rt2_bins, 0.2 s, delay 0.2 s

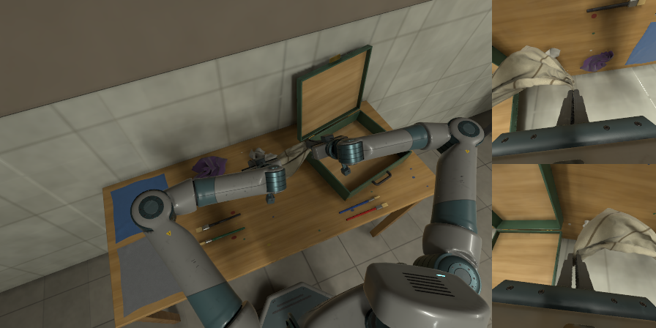R 648 -212 319, 71 0 -71, 1 100 0, 8. L 649 43 320, 71 -1 -71, 0 100 -1, 3. Base. Camera 139 231 1168, 52 -16 -84, -36 -93 -4

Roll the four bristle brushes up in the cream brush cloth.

0 128 128 134 128 128 128 243 128 128 130 128 128 128 229 128 128 128
